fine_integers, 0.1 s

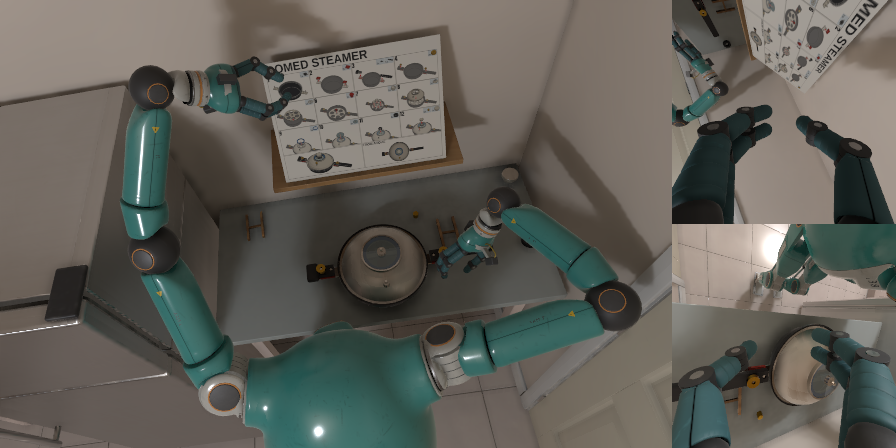R 283 -321 1054, -21 42 -88, -15 88 45, 60, tips 0 -39 145, 12 38 146, -12 38 147. L 483 16 1556, 33 -81 -48, 89 10 44, 26, tips 0 22 146, 12 -21 147, -12 -21 147. Base. Camera -227 -95 2178, 53 5 -85, -11 -99 -12
28268,-32095,105444,2841,-28794,-6725,6009,0,-3898,14538,1151,3808,14641,-1152,3835,14696,48253,1567,155566,15889,13723,-3967,2608,0,2219,14557,1151,-2095,14677,-1152,-2102,14662,0,0,0

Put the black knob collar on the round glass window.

30783,-36660,103108,-460,-29796,-5989,6101,0,-3942,14540,1151,3899,14642,-1152,3897,14697,48310,1585,155540,15893,13728,-3957,2641,0,2226,14556,1151,-2082,14684,-1151,-2060,14654,5,2,1
